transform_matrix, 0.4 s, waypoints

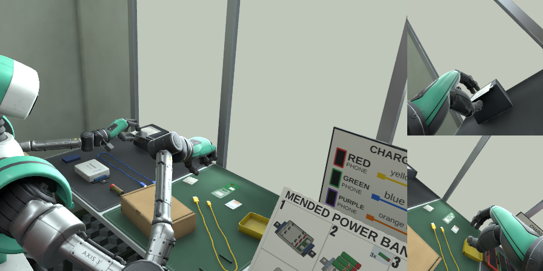R 527 -206 231, 40 11 -91, 88 23 42, 24, tips 15 27 124, 24 66 125, 6 66 126, -10 40 66, -21 39 60. L 671 383 81, 82 9 -57, -57 -6 -82, 23, tips 15 -28 124, 23 -66 126, 6 -66 125, -10 -40 66, -21 -39 60. Base. Camera -111 -930 751, 61 68 -40, 76 -65 5
right matrix: -0.259 0.877 0.405 0.527 0.966 0.233 0.115 -0.206 0.007 0.420 -0.907 0.231; gripper: 0.024; thumb: 0.015 0.027 0.124; index: 0.024 0.066 0.125; middle: 0.006 0.066 0.126; ring: -0.010 0.040 0.066; little: -0.021 0.039 0.060
left matrix: 0.103 -0.566 0.818 0.671 -0.995 -0.057 0.086 0.383 -0.002 -0.822 -0.569 0.081; gripper: 0.023; thumb: 0.015 -0.028 0.124; index: 0.023 -0.066 0.126; middle: 0.006 -0.066 0.125; ring: -0.010 -0.040 0.066; little: -0.021 -0.039 0.060
base: 0.000 0.000 0.000

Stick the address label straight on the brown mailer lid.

right matrix: -0.259 0.877 0.405 0.527 0.966 0.233 0.115 -0.206 0.006 0.421 -0.907 0.230; gripper: 0.025; thumb: 0.015 0.026 0.124; index: 0.024 0.067 0.125; middle: 0.007 0.067 0.125
left matrix: 0.103 -0.566 0.818 0.671 -0.995 -0.057 0.086 0.382 -0.002 -0.822 -0.569 0.081; gripper: 0.009; thumb: 0.015 -0.034 0.124; index: 0.023 -0.055 0.125; middle: 0.006 -0.058 0.125; ring: -0.010 -0.041 0.065; little: -0.021 -0.038 0.059
